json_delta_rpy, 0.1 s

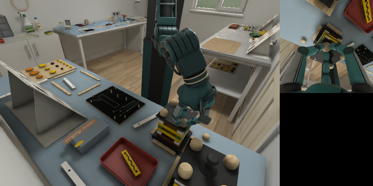R 538 153 158, -12 -4 -99, -35 -93 8, 18, tips 0 -16 153, 16 9 154, -15 9 153. Base. Camera 900 75 501, -80 -16 -58, -23 97 3

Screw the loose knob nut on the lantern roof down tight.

{"arm": {"position": {"x": 0.6, "y": 0.3, "z": 2.8}, "rotation": {"roll": -0.5, "pitch": -0.5, "yaw": -6.2}, "grip": 0.01, "thumb": {"thumb_x": 0.0, "thumb_y": 1.6, "thumb_z": -1.0}, "index": {"index_x": -1.6, "index_y": -1.1, "index_z": -1.7}, "middle": {"middle_x": 1.2, "middle_y": -0.6, "middle_z": -0.9}}}
